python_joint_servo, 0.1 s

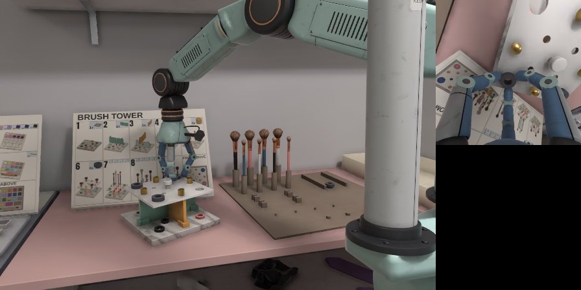R joints -37 60 56 -3 61 -67, 528 399 107, -1 0 -100, -25 97 0, 31, tips 0 -24 146, 21 11 146, -19 11 146. Torso joints 313. Base. Camera -365 461 369, 96 -20 -20, -21 -98 -2
arm.servo_j([-0.640, 1.040, 0.975, -0.058, 1.067, -1.162])
arm.gripper.move(0.031)
arm.move_thumb(0.000, -0.024, 0.146)
arm.move_index(0.021, 0.011, 0.146)
arm.move_middle(-0.019, 0.011, 0.146)
torso.move(0.313)
base.move(0.000, 0.000, 0.000)

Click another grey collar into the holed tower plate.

arm.servo_j([-0.640, 1.030, 0.976, -0.058, 1.076, -1.162])
arm.move_thumb(0.000, -0.022, 0.146)
arm.move_index(0.020, 0.011, 0.146)
